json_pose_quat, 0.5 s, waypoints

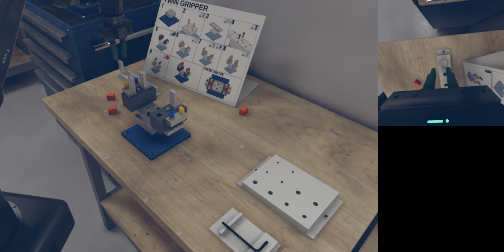R 799 -16 899, 0 0 -100, 79 -61 0, 25. Base. Camera -166 -437 1386, 77 13 -63, 16 -99 -1
{"arm": {"position": [0.799, -0.016, 0.899], "rotation": [0.000, 0.898, 0.440, -0.002], "gripper": 0.025}, "base": [0.000, 0.000, 0.000]}

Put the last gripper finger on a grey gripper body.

{"arm": {"position": [0.800, -0.016, 0.870], "rotation": [0.000, 0.896, 0.444, -0.001]}}
